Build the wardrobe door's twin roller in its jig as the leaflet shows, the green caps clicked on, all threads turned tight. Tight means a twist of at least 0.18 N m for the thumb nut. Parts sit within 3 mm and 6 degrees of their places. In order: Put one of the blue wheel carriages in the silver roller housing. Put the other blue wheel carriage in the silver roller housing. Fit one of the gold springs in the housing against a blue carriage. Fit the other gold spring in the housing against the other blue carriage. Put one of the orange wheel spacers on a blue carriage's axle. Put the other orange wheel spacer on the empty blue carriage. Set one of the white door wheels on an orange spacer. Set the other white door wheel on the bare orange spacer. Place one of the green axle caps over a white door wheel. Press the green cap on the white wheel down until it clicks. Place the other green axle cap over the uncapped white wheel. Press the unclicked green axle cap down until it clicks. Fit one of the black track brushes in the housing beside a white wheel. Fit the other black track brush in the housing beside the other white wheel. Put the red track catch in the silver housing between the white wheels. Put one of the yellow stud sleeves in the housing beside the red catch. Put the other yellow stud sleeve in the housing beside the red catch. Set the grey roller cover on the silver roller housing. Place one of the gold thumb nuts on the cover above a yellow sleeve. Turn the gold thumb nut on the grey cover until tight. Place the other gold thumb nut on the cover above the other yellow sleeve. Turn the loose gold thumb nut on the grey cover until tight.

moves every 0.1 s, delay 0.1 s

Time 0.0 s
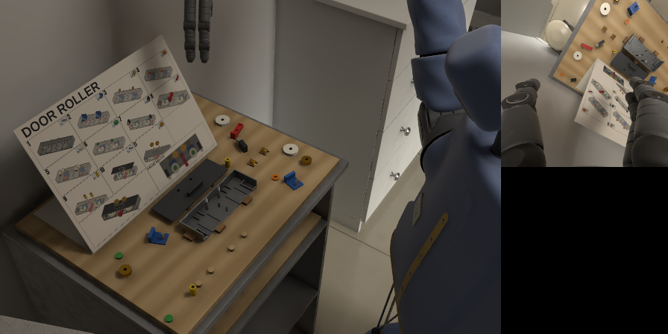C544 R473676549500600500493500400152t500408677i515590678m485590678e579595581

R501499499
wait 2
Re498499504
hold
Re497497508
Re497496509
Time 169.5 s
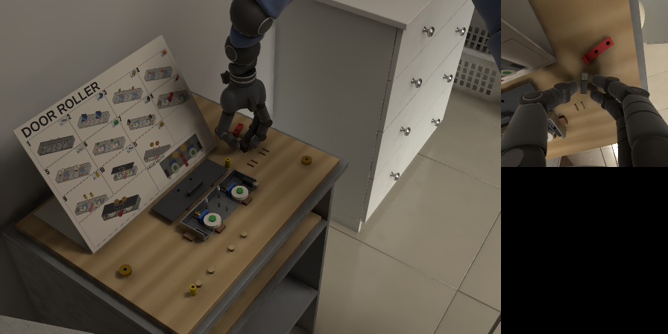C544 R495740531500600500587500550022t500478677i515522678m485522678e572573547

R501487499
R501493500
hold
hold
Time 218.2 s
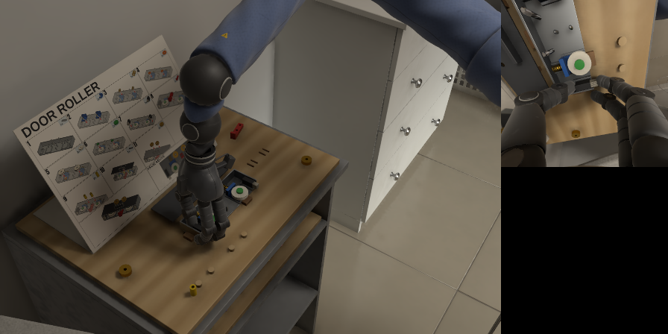C544 R473741461494599491561497421030t500473676i515529678m485522677e540624550

R501500499503500500500e493501494
Re496499496
hold
R501498500
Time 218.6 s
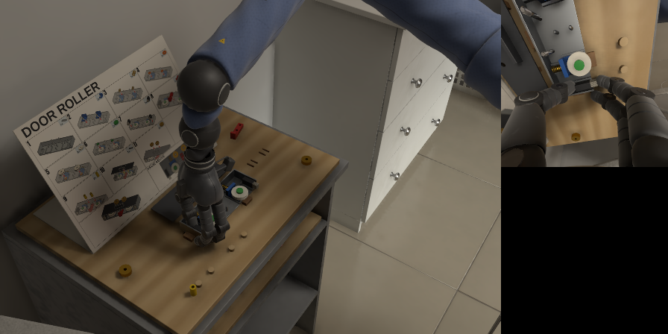C544 R473742461494600495561499421030t500473676i515529678m485522677e539623548

hold
hold
hold
Rt500502500i500496499
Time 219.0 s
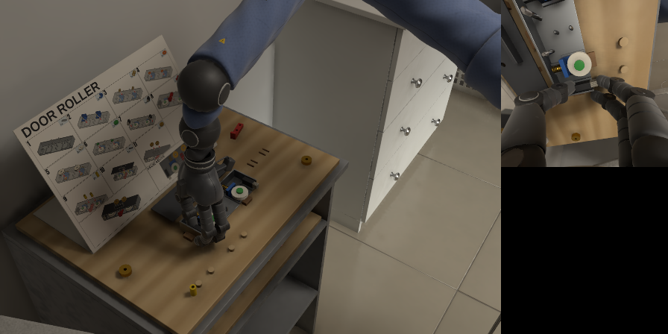C544 R473742461494600494561499421030t500473676i515529678m485522677e538623548

Rt500501500i500499500
Rt500499500i500502500m500502500
Rt500497500i500503500m500503500
Rm500503500
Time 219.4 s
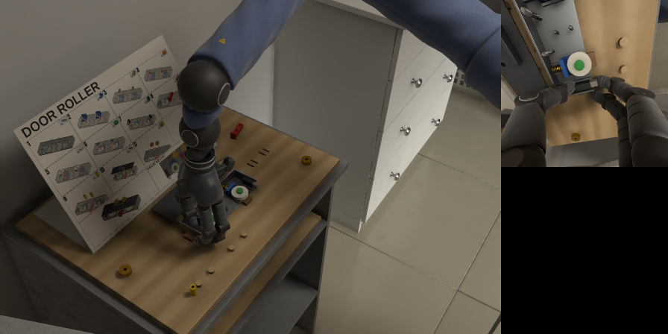C544 R473742461494600494561499421033t500472677i515531678m485523677e538623548

hold
Ri500499500m500504501
Rt500499500i500498500m500505501
R502496500
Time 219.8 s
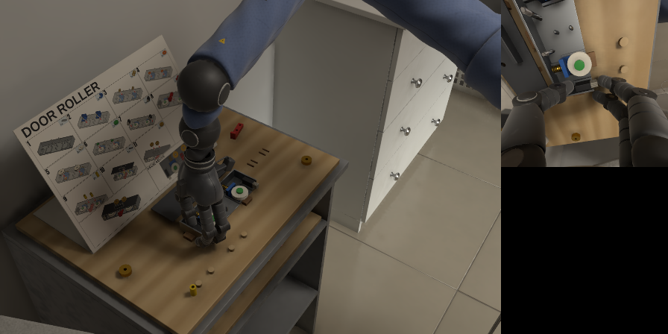C544 R472742461494600494561499421038t500469677i515532678m485527678e538623548

R502493499
R502487501500501500500
R503479506500502499500
R505474515500504499500m500501500
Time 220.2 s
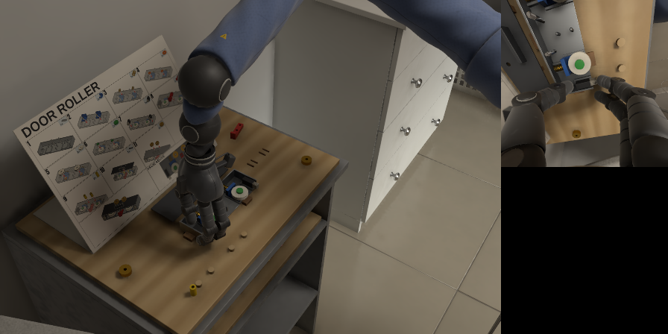C544 R473737462495600494560499420039t500469677i515531678m485529678e540619549

R507475524500507499500
R509477531500509499500
R511481541501512499500
R512485550501514498500
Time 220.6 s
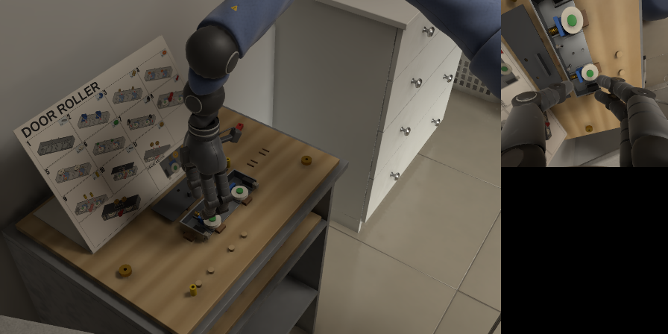C544 R476728475495600496549499413039t500469677i515531678m485530678e551604552

R514489555500515498500
R515492557500516498500
R515495557501516498500
R514497556501516498500
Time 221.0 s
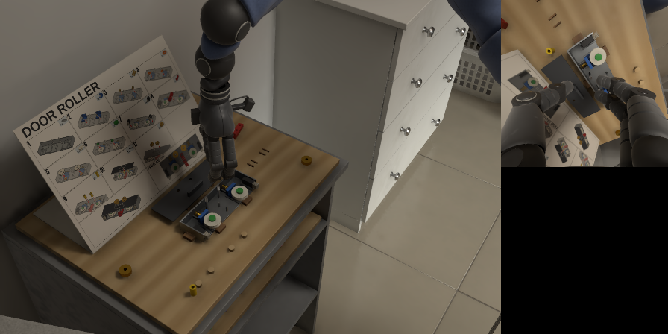C544 R482725499497600496527497404039t500469677i515531678m485530678e567591556

R514500555501516499500
R515502556502516499500
R515504556502516499500
R514507554501516499500
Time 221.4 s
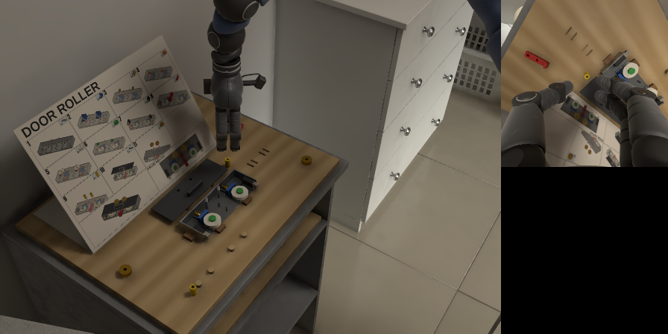C544 R487727524498600498503498400039t500469677i515531678m485530678e579586559

R513513551501515499500
R512517545502513499500
R509517532502509499500
R506514519501506499500
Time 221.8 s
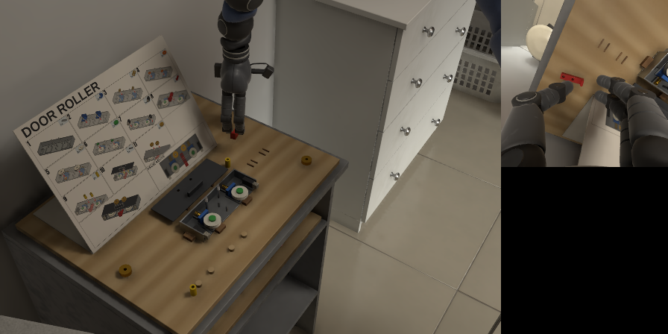C544 R492734543500600499484499401039t500468677i515530678m485530678e583587561

R502507507
R501501501
hold
hold
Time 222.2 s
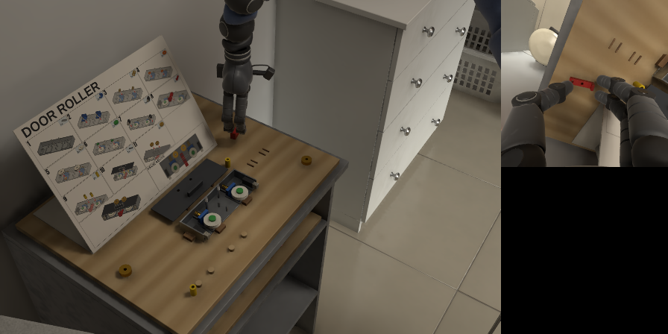C544 R493736545501600500482500402039t500468677i515530678m485530678e583587562

hold
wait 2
R500499499
hold
hold
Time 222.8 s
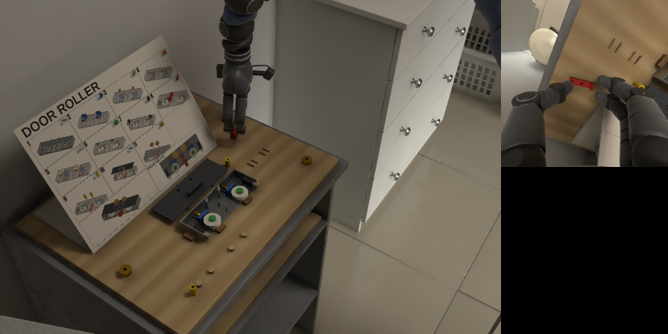C544 R492736545500600500482500402039t500468677i515530678m485530678e583588562

hold
R502502499500500501500t500496500i500504500m500504500
R502505499
R502509499i500503500
R502512499
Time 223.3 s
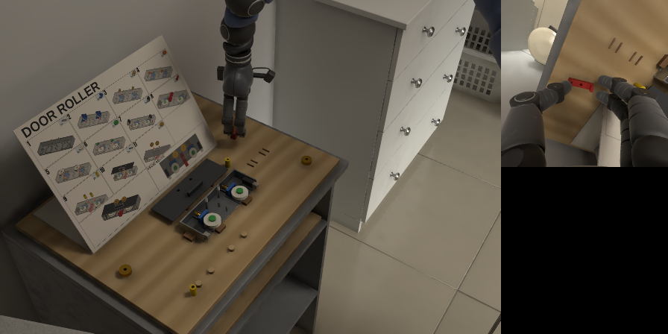C544 R493739544500600500482500402046t500465677i515534678m485534678e582589562

R501510500
R501505500
hold
hold
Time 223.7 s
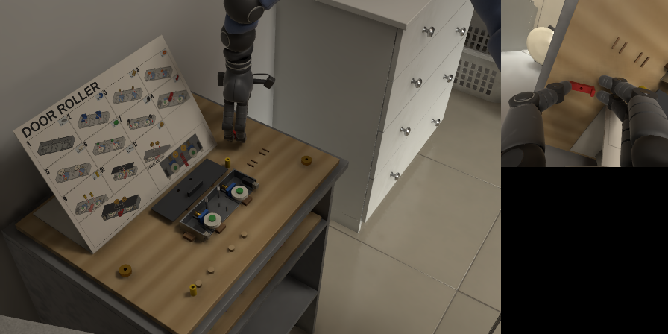C544 R493742544500600500482500402046t500465676i515534678m485534678e581590562

hold
Rt500504500i500496500m500496500
R501500499i500495500
Rt500505500i500495500m500495500
Rt500505500i500495500m500496500
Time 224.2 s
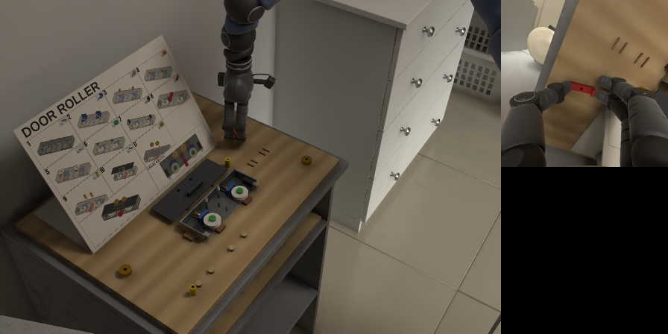C544 R493742545500600500482500402041t500467676i515530678m485531678e581590562

R500501499i500496500m500495500
Rt500501500i500499500m500499500
Rt500503499i500498499m500497499
Rt500505499i500497499m500496499
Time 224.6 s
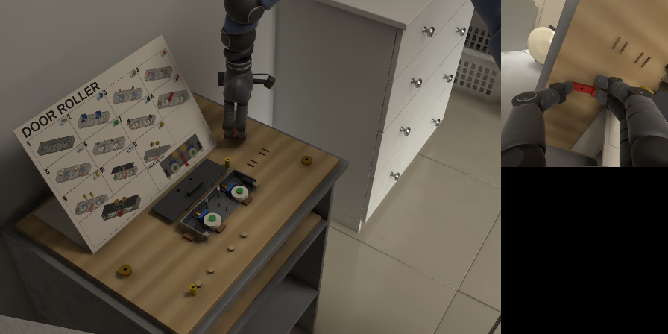C544 R493742545500600501482501402036t500469676i515525677m485530678e581590562

R501500498
R501499498t500506499m500495499
R501496498
R501490498i500499500
R501484499t500506499i500498500m500494499
R501483500
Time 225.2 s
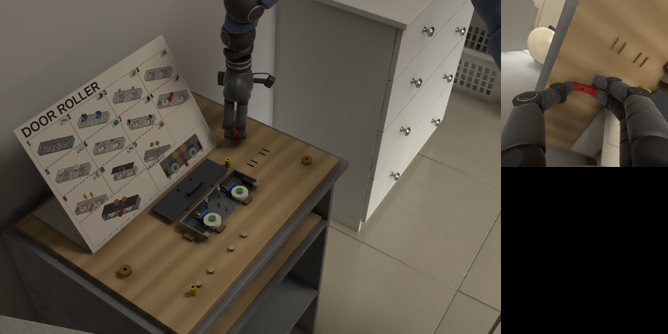C544 R493740544500600500482500402034t500470676i515524677m485530678e582589562

R501486500
R501492499t500506498m500493498
hold
hold
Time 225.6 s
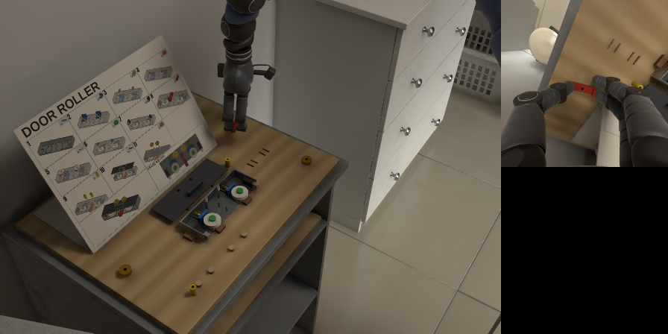C544 R493735544500600500482500402033t500470677i515522677m485530678e584587562

hold
R501490497501498500500
R501481493501496500500
R500470484500491500500
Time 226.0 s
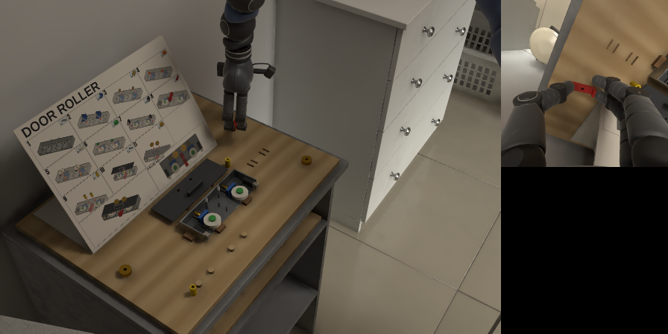C544 R493732543500600501485501401033t500470677i515522677m485530678e584585561

R499464473500484500500
R498466461500477500500
R497472452500472499500
R497481446500468499500
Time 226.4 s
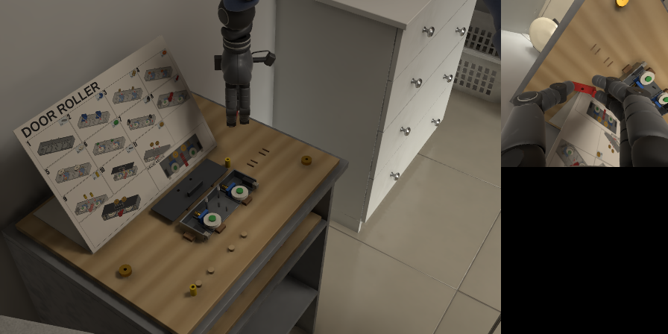C544 R492718528500600501516501401033t500470677i515522677m485530678e584577556

R496488443500466499500
R497495442500465499500
R497501443500465499500
R497509444500466499500
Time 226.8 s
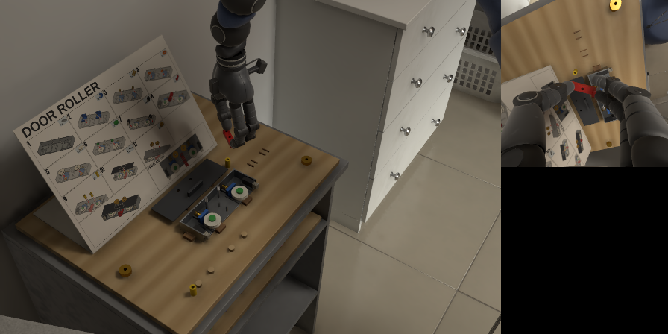C544 R490716504501600502563501422033t500470677i515522677m485530678e573576550

R498517446499468499500
R498526455499473500500
R499532463499478500500
R500532476499486500500
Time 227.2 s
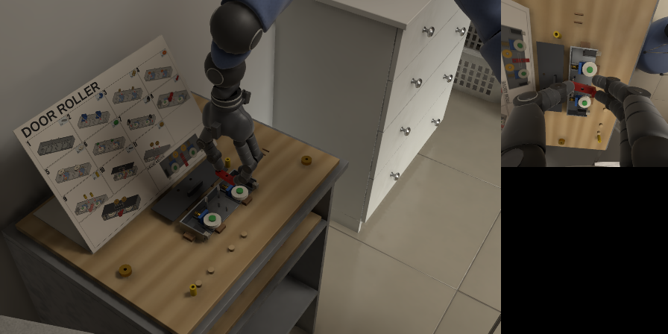C544 R488727484501600502589500455033t500470677i515522677m485530678e557584545

R501528488499493500500
R501519496
R501509499500499501500
R502502499
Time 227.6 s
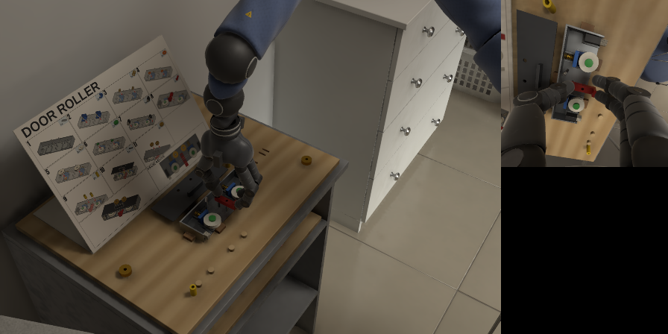C544 R488736481501600502592499461033t500470677i515522677m485530678e551591545

hold
hold
hold
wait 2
R502498501
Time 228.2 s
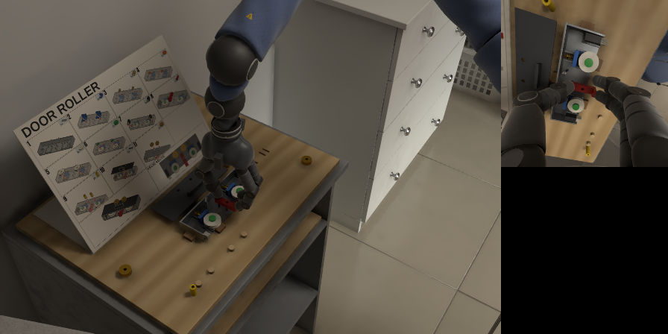C544 R488736481501600502592500461033t500470677i515522677m485530678e551591545

hold
hold
hold
R501499499
R501500499500500499500
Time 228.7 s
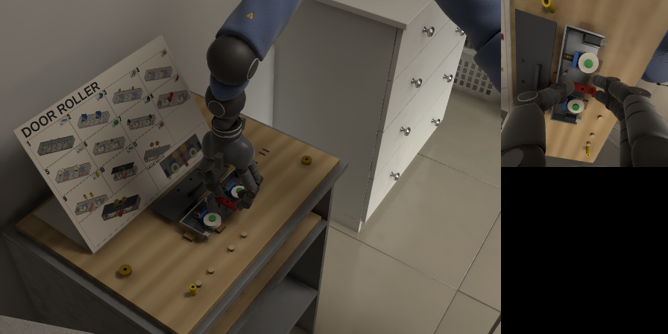C544 R488736481501600502592500461033t500470677i515522677m485530678e551591545

R501502500e495503498
R500504500
R500505500
R501505500
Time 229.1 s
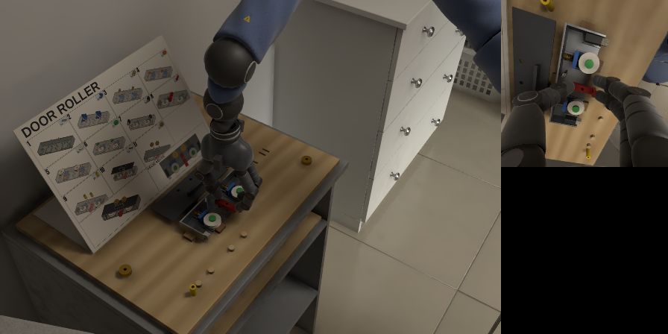C544 R488739481502600502592499461033t500470676i515522677m485530678e550592545

R502504500
R502502499
hold
hold
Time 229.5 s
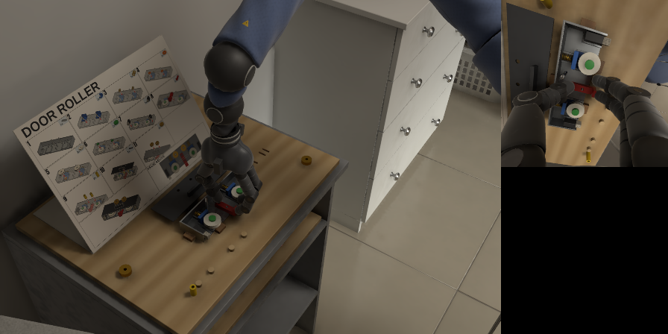C544 R488740481502600502592499461033t500470676i515522677m485530678e549593545

Rt500505499m500495500
R501499500t500502500m500498500
Rt500499500i500501500m500501500
Rt500497500i500503500m500502499
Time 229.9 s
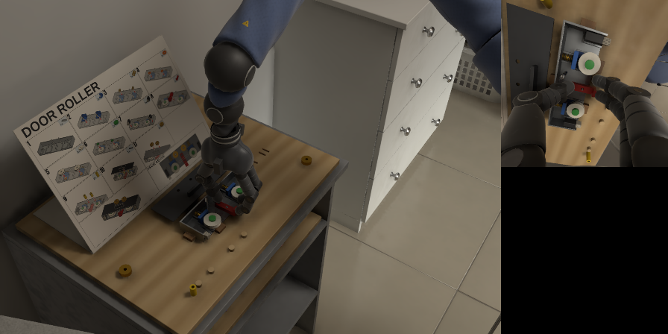C544 R488740481502600502592499461034t500470677i515522677m485531679e549593545

Rt500496500i500504500m500503500
Rt500496500i500504500m500503500
Rt500497500m500501500
Rt500499500i500503500m500499500
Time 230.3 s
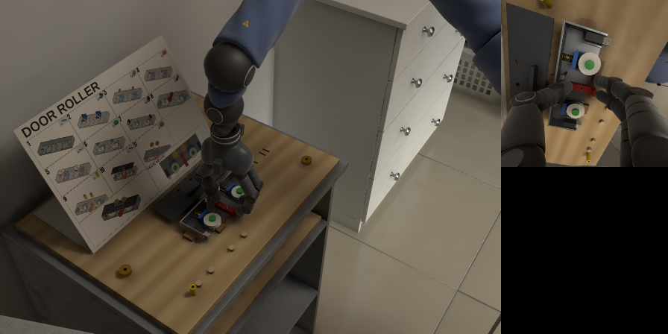C544 R488740481502600502592499461042t500466677i515527677m485533678e549593545

Ri500505501m500499500
R501495500i500505501
R501490499
R500481495i500502500
R499474490500499500500
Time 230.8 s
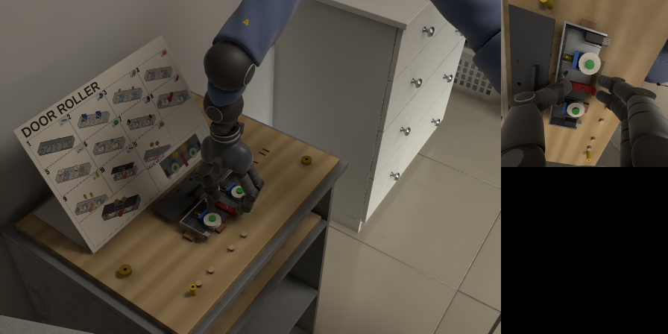C544 R488738481502600502592499461044t500466677i515531678m485533678e550591545

R495470478500498500500i500501500
R492472466499498500500
R489480460499497500500
R489488458500497500500e473515486
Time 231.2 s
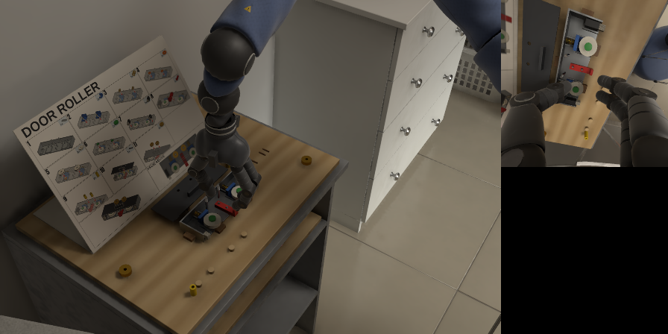C544 R485726470502600501593499463044t500466677i515532678m485533678e546590540

R489493459500497500500
R490495461499498501500
R491497462499498501500
R491499462499497501500
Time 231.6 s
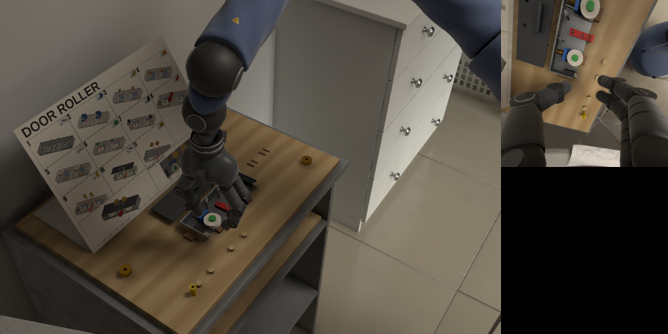C544 R480724453501600502594499467044t500466677i515532678m485533678e535591530

R490502461499497501500
R490504461499497501500
R490509461
R490516461498498500500
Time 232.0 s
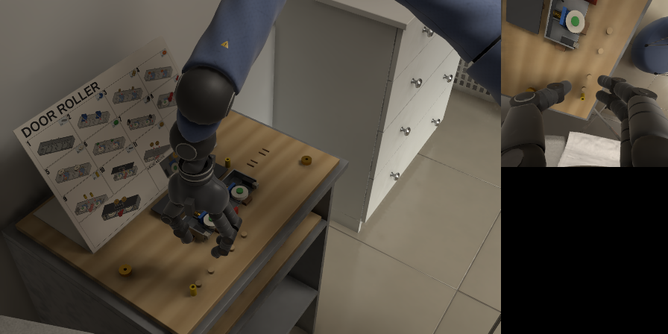C544 R475726436501600502596500471044t500466677i515532678m485533678e524588514

R491519467498498501500
R494517478499498501500
R498511489
R500504496
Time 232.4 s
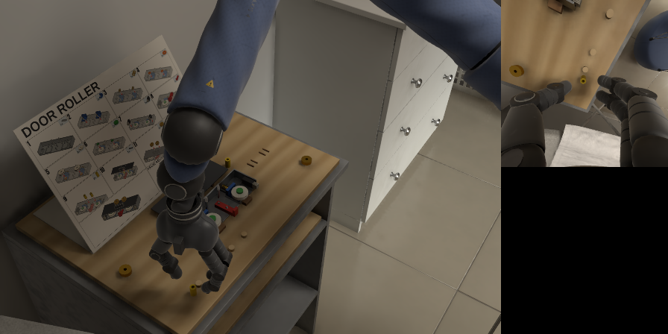C544 R471734423501600501597500474044t500466677i515532678m485533678e517589502

hold
hold
hold
Rt500508500i500492500m500492500
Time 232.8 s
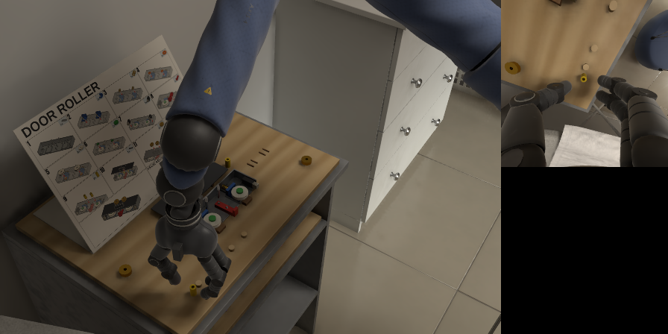C544 R471735423500600501597500474044t500466677i515532678m485533678e517589503

Rt500512500i500488500m500488500
Rt500512500m500488500
Rt500503499i500497499m500497499
Rt500502500i500498500m500498500
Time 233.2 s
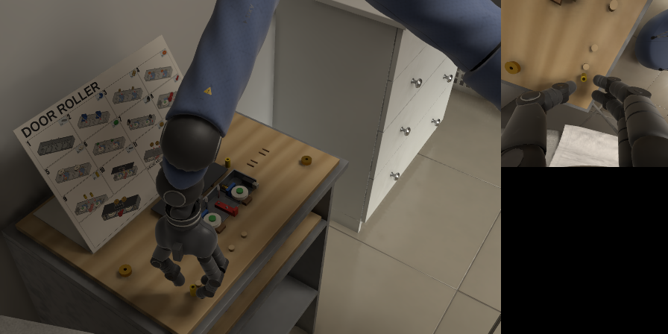C544 R471735423500600501597500474022t500477677i515522678m485522678e517589503

Rt500502500i500498500m500498500
Rt500506499i500495499m500495499
Rt500501500i500498500m500498500
R501500500
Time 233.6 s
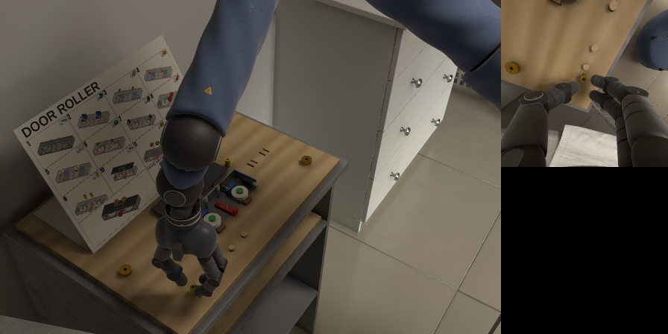C544 R471735423500600501597500474016t500481676i515519677m485519677e517589503

R501503500499500500500
R500508501
R500513501
R501513500
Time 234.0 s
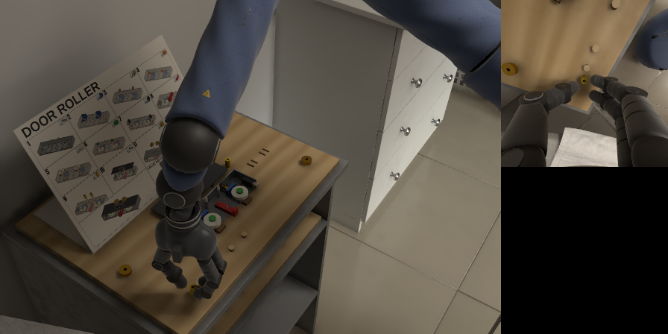C544 R471739423500600500596500474018t500479676i515519678m485519678e516591503

R501509499
R501504500
hold
hold
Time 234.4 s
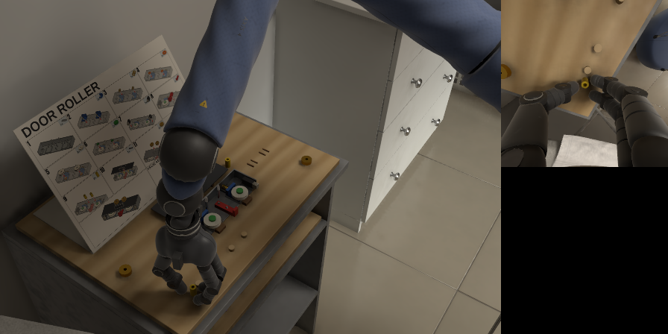C544 R471742423500600500597500474018t500479676i515519678m485519678e515593502

hold
Rt500504500i500495500m500495500
R501498499
Rt500504500i500495500m500495500
R502498499t500504500i500496500m500496500
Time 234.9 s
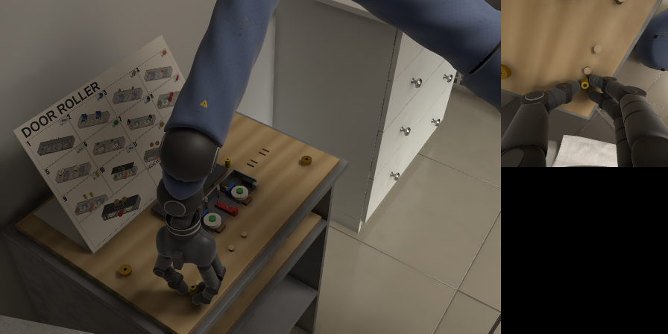C544 R471742423500600500597500474011t500482676i515515678m485515678e515593502

Rt500502499i500498499m500498499
Rt500503499i500498499m500498499
R501497500t500503499i500497499m500498499
R501496500
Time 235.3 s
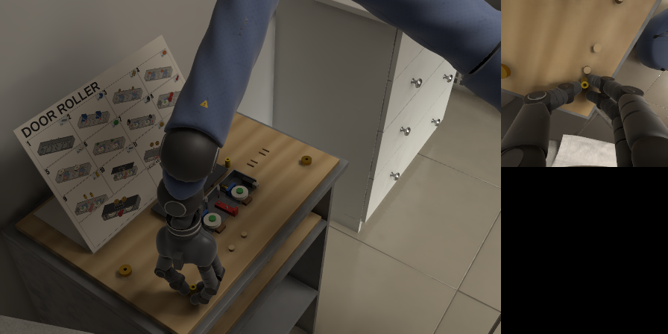C544 R471742423500600500597500474006t500485676i515514678m485512677e515593502

R501492500
R502486500
R502483500
R502484499
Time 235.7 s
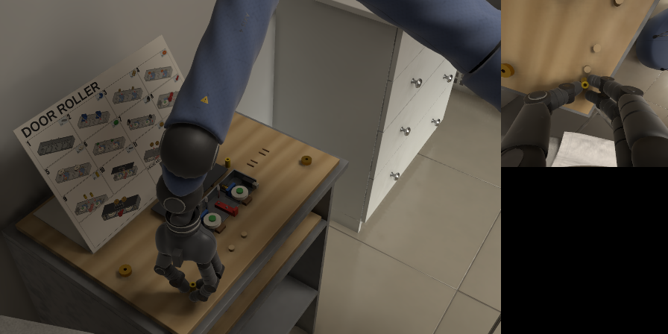C544 R471738423500600500597500474004t500486676i515513678m485511677e517591503

R501489499
R501494500
hold
hold
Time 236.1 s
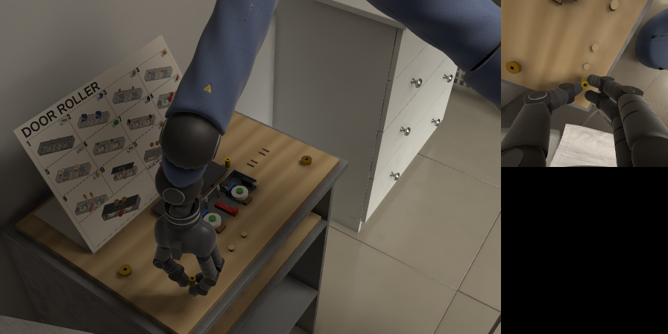C544 R471735423500600500597500474004t500486676i515513678m485511677e517589504

hold
R502492505500497500500
R502485513501493500500
R504479527501488500500
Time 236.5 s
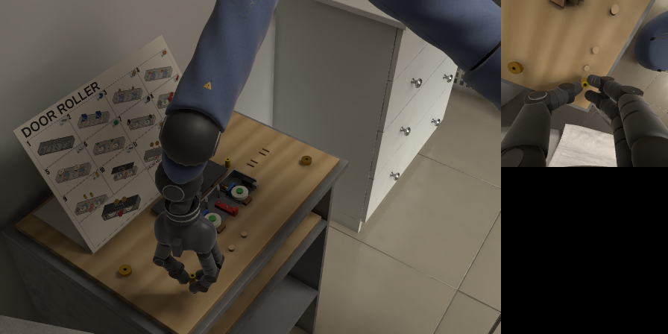C544 R471732426500600500598500479004t500486676i515513678m485511677e519588506

R506477540501482500500
R506481549501478499500
R506488552502476499500e524494528
R506493556503474499500e525488522
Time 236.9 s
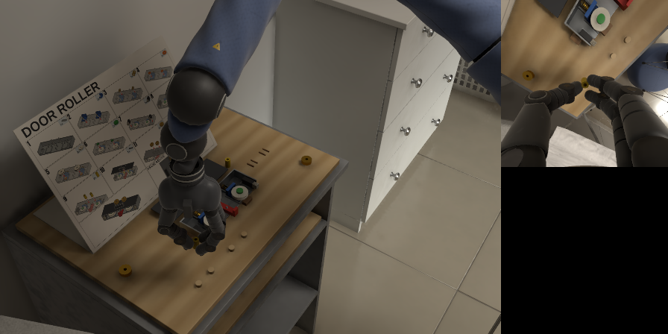C544 R473725445501600501600499509004t500486676i515513678m485511677e531586521

R507497559503473498500e526487521
R507502560502473498500e524492520
R507508558502474498500e519495517
R505510546502479499500e511497510
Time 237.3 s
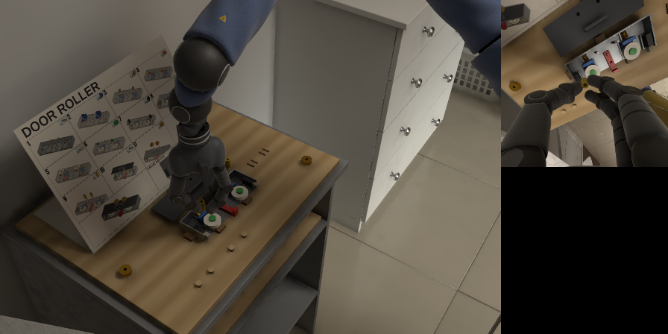C544 R475727470503600503588496547004t500486676i515513678m485511677e542582530

R503510530502487499500
R502507515501493500500
R502502505501497500500
hold
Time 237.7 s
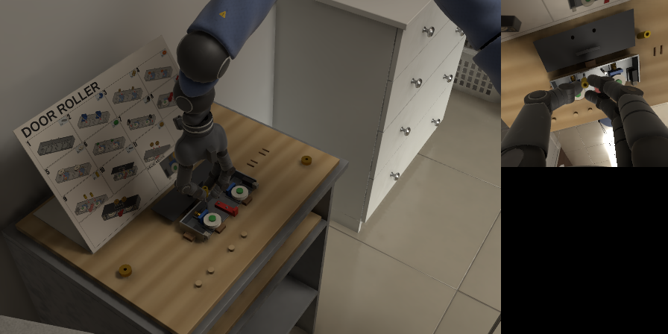C544 R476730479503600505581494558004t500486676i515513678m485511677e544581532

hold
hold
R501500500501500499500
R501501499502501498500
